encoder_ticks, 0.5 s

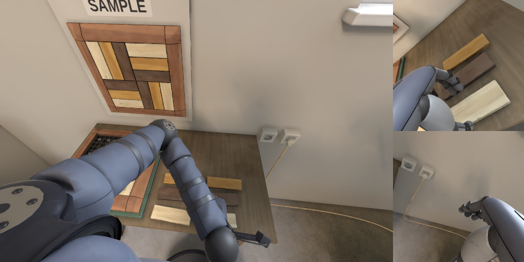R joints 102 95 -69 134 -91 86 -141, 381 -361 385, 0 0 -100, 100 0 0, 96, tips 15 -12 123, 21 106 124, 4 106 125, -13 107 122, -28 104 102. L joints 66 8 -119 126 32 -113 147, 298 31 44, 1 1 -100, -93 -38 -2, 53, tips 15 -13 124, 24 -81 125, 7 -81 125, -10 -40 66, -22 -39 60. Torso joints 763. Base. Head 24 47. Camera 123 31 654, 62 28 -73, 41 -91 0
3205,3125,1263,3568,1008,3022,447,96,15,-12,123,21,106,124,4,106,125,-13,107,122,-28,104,102,2800,2141,689,3485,2408,760,3725,53,15,-13,124,24,-81,125,7,-81,125,-10,-40,66,-22,-39,60,763,0,0,2048,2321,2582

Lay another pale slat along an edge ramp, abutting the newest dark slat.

3205,3125,1263,3568,1008,3022,447,96,15,-12,123,21,106,124,4,106,125,-13,107,122,-28,104,102,2776,2143,659,3448,2369,791,3723,53,15,-13,124,24,-81,125,7,-82,125,-10,-40,66,-22,-39,60,763,0,0,2048,2321,2583
